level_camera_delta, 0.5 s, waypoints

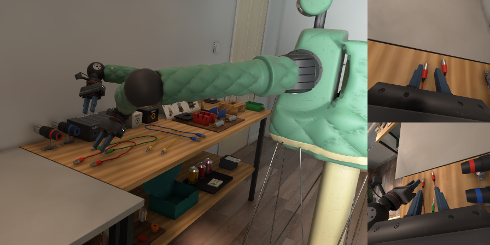R -381 413 1500, 2 72 -70, -86 36 35, 30. L -301 527 1359, -43 75 -51, -81 -7 58, 30. Camera 607, 3 28 96, 100 -9 0

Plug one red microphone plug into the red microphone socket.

R500500500 L500547499511498494500
